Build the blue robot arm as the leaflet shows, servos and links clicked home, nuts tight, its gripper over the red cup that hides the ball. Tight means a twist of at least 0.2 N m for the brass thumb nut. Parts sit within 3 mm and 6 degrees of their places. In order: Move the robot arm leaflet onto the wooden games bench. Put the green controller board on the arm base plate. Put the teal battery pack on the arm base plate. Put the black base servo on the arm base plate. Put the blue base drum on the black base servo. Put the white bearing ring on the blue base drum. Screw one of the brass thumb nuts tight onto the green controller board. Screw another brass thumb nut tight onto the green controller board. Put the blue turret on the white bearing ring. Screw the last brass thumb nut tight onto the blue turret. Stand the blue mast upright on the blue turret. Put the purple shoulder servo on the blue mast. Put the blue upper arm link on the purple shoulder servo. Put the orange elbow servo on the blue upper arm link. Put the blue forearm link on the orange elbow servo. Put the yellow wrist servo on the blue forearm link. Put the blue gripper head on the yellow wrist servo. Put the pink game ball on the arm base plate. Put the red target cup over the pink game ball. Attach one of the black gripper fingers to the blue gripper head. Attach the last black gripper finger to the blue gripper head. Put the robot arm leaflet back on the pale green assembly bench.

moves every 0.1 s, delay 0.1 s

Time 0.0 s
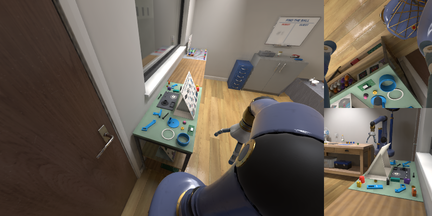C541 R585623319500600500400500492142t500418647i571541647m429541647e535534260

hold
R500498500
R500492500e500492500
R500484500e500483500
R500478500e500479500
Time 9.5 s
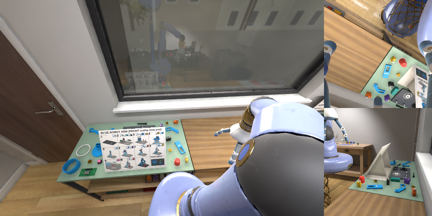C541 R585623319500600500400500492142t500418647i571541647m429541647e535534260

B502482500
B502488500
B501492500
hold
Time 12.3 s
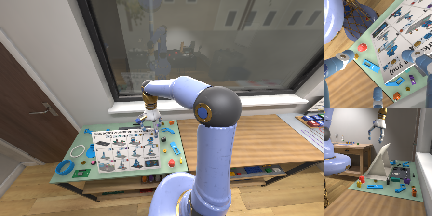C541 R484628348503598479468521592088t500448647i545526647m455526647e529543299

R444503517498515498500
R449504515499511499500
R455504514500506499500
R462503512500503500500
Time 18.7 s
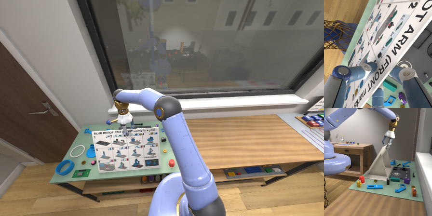C541 R445646355502597476492524597000t500490645i505503646m495503646e505565321

hold
R500499499
R501497497501500500500
R501496495502500500500m527484476
R501496495
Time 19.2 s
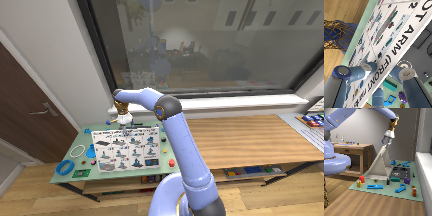C541 R445645354502597477492523597000t500490645i505503646m495503646e505564320

R500497496501500500500
hold
hold
hold
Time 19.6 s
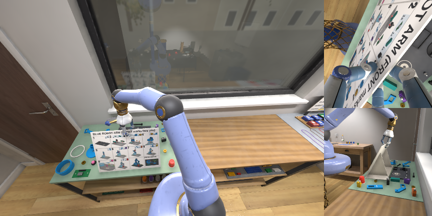C541 R445645353502598478492522597000t500490645i505503646m495503646e506562319

R501497494501500500500t500519488i474485478m526485478
R502493487503500500500t500517490i477486481m524486481
R502490479505500501500t500516491i478487483m522487483
R502488475506500501500t500515492i479488484m521488484
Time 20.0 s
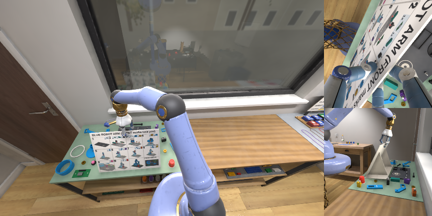C541 R446643350502598481492519598000t500489645i505503646m495503646e507559316

R502488473506500500500t500514492i480489485m520489485
R503489472506500500500i481489486m519489486e510481477
R503490472505500500500t500514492
R503490473505500500500t500513493i482490487
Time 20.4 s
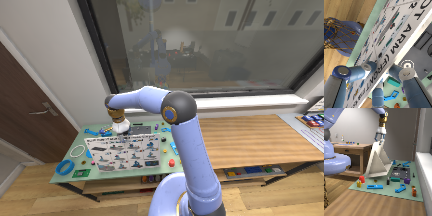C541 R447639338501600490492510599000t500489645i505503646m495503646e511550306

R501486477504500500500m518490487
R501481482503500500500
R501476491
R501472497
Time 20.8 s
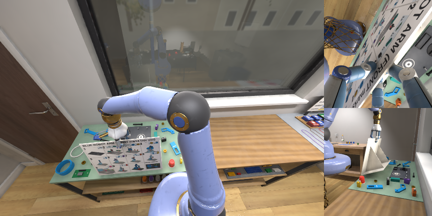C541 R447632329500600496492504600000t500489645i505503646m495503646e514544296

R501473500500500500500
R500476501
R500481500
R500487500
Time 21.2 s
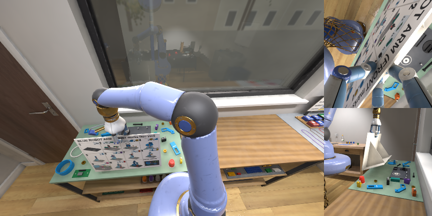C541 R447621329500600497492503600000t500489645i505503646m495503646e516542292

R500493500
hold
hold
hold
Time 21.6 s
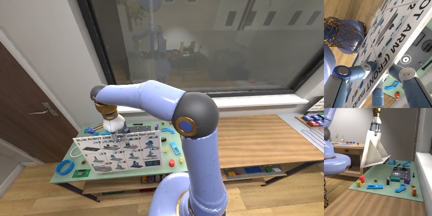C541 R447619329500600496492504600000t500489645i505503646m495503646e517541291

hold
hold
hold
hold
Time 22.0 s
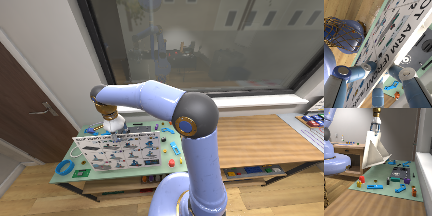C541 R447619329500600496492504600000t500489645i505503646m495503646e517541291

R508499502
R517498504
R527496505
R534495506
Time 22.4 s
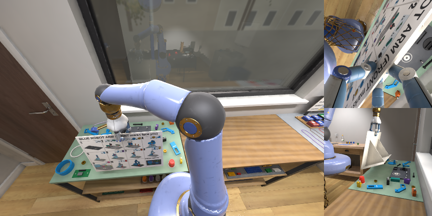C541 R452619330500600497491503600000t500489645i505503646m495503646e519540290

R541495508
R547495509
R551495509
R551496508
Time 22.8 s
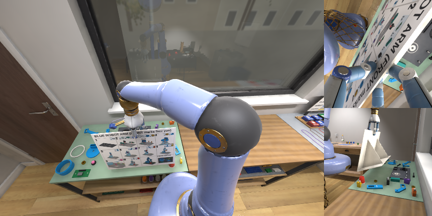C541 R471617334500600497492503600000t500489645i505503646m495503646e526537281

R551497508
R551497507
R552498505
R552499504
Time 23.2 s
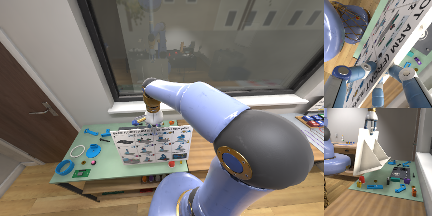C541 R493616337500600497492503600000t500489645i505503646m495503646e531535271

R552499504
R552499505
R552499505
R553499505
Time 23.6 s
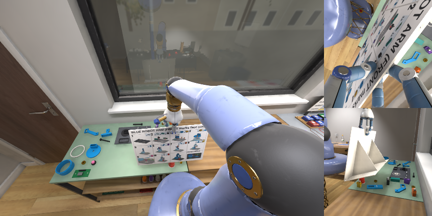C541 R516616339500600497492503600000t500489645i505503646m495503646e533534264

R552499504
R551499505
R552499505
R552499505
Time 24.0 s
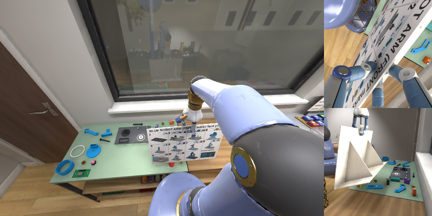C541 R539616341500600496492504600000t500489645i505503646m495503646e535534264

R552499505
R552499505
R552499505
R551499505
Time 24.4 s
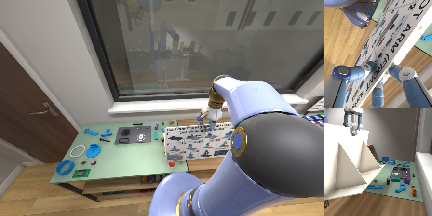C541 R561616343500600496492504600000t500489645i505503646m495503646e537534269

R552499505
R553500506
R552504506
R550508505501500500500
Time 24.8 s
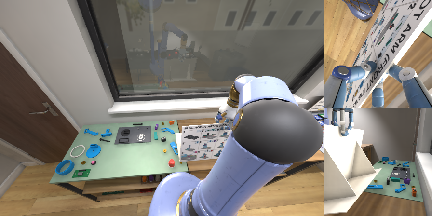C541 R584616345500600496492504600000t500489645i505503646m495503646e542536278

R546514504
R542518504
R535520504
R528520503
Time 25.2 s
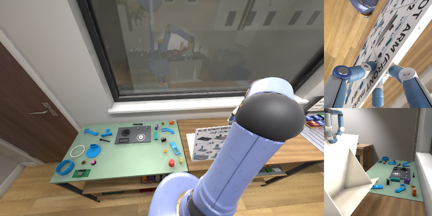C541 R603623346499600496492504600000t500489645i505503646m495503646e551539288

R518520502
R509520501
R503517501
R500513501
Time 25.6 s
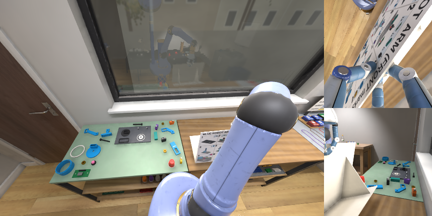C541 R611632347500600496492504600000t500489645i505503646m495503646e556543294

R499507500
hold
hold
hold
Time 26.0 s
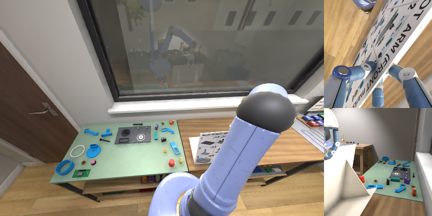C541 R610635347500600497492503600000t500489645i505503646m495503646e557543295

hold
R500503505499500500500
R499507510498500500500
R498507519496500500500
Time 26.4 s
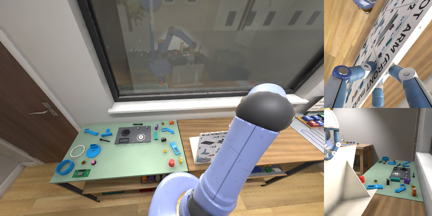C541 R610636348500600496491504600000t500489645i505503646m495503646e557544296

R497506524495500499500
R498507527495500499500
R498508527495500499500
R498509526495500499500
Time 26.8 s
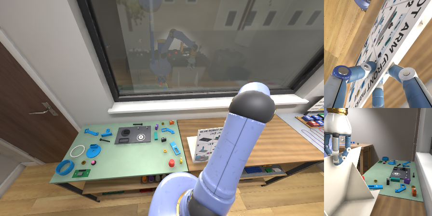C541 R609639359501599488491512599000t500489645i505503646m495503646e559550306

R498510525495500500500
R499511523495500500500
R499511520496500499500
R499509515497500499500
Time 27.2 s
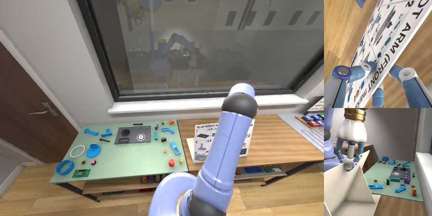C541 R608643369501598480492520598000t500489645i505503646m495503646e562559317

R499506509
R500503504
hold
R500500499500500500500
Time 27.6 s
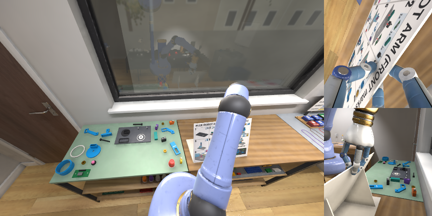C541 R608645373502597478492523597000t500489645i505503646m495503646e563564322

hold
hold
R500499500
hold
hold
hold
R500499500
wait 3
Rt500512494i483490488m517490488
R500500500t500506497i492495495m508495495
Rt500499500i499500500m501500500
Ri501500500m499500500
Rt500498500i501500500m499500500
Rt500498500i501500499m498500499
Rt500497500i502501499m497501499
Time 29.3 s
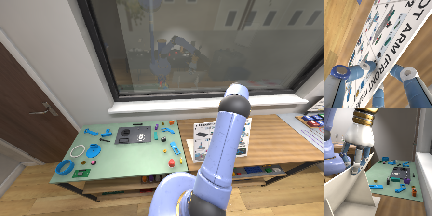C541 R608645373502597477492523597004t500487645i507505647m493505647e562564322

Rt500490500i510506499m488506499
Rt500485501i517510500m481510499
Rt500482501i522512500m475513499
Rt500482501i518510501m475513499
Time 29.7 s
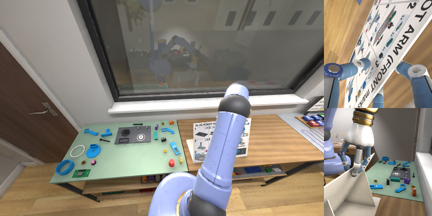C541 R608645373502597477492523597032t500474646i519511646m480512645e562564322

Rt500482500i516509500m484509500
Rt500486500i511506500m492505501
Rt500493500
Rt500499500
